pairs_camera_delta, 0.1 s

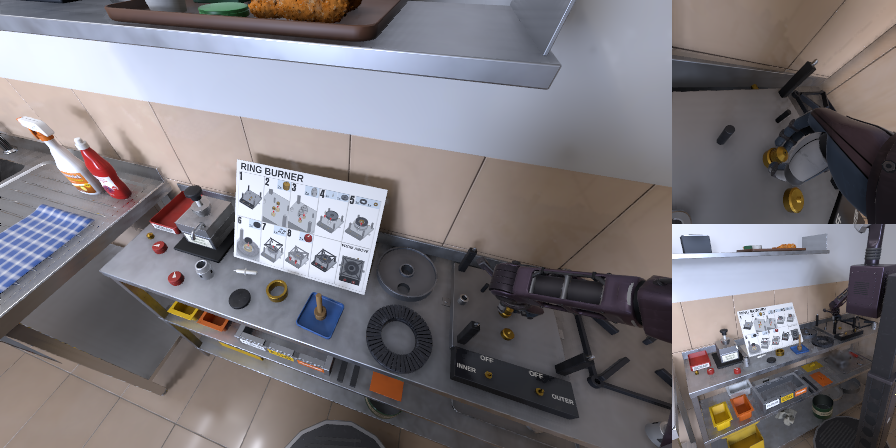R 432 211 657, 0 68 74, 99 -13 11, 21, tips 12 22 104, 20 56 105, 5 56 105, -9 34 48, -18 35 44. Base. Camera 681, 0 -67 -74

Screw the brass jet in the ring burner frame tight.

position x=+0 y=+1 z=-1 rotation rx=+0.0 ry=-13.9 rz=-15.1 grip=+1 thumb thumb_x=+0 thumb_y=+0 thumb_z=+0 index index_x=+0 index_y=+1 index_z=+0 middle middle_x=+0 middle_y=+1 middle_z=+0 ring ring_x=+0 ring_y=+0 ring_z=+4 little little_x=+1 little_y=-1 little_z=+4 | base forward=+0 left=+0 turn_left=+0.0
